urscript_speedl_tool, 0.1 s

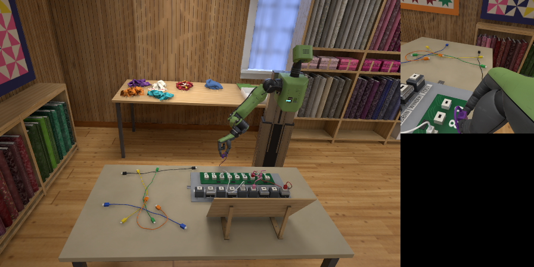R 189 820 1261, -5 88 -46, -100 -5 1, 2, tips 15 33 124, 16 57 126, 7 45 63, -10 44 55. Base. Camera 1801, 3 47 88, 100 -6 0

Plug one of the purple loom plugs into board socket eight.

speedl(in_tool([-0.051, -0.005, 0.093, 0.00, 0.00, 0.00]), a=5)
rq_move(255)
set_thumb([0.000, 0.000, 0.000])
set_index([0.000, 0.000, 0.000])
set_middle([0.000, 0.000, 0.000])
set_ring([0.000, 0.000, 0.000])
set_base([0.000, 0.000, 0.00])
